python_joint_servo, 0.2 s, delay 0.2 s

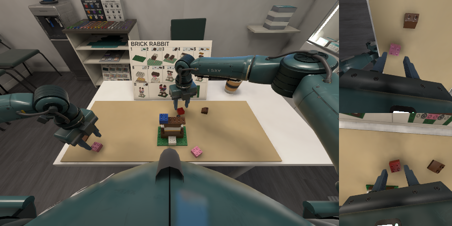R joints 90 16 -104 75 -86 77 42, 524 -57 787, 0 0 -100, 29 -96 0, 46. L joints 96 75 -110 130 -98 78 -50, 330 291 798, 0 0 -100, 96 -28 0, 46. Torso joints 290. Base. Head 0 49. Camera 107 0 1214, 66 0 -75, 0 -100 0
right.servo_j([1.578, 0.278, -1.812, 1.305, -1.499, 1.341, 0.724])
right.gripper.move(0.046)
left.servo_j([1.680, 1.310, -1.917, 2.276, -1.705, 1.366, -0.877])
left.gripper.move(0.046)
torso.move(0.290)
base.move(0.000, 0.000, 0.000)
head.move(0.001, 0.855)

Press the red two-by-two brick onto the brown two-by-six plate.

left.servo_j([1.654, 1.331, -1.931, 2.262, -1.738, 1.342, -0.909])
head.move(0.000, 0.855)
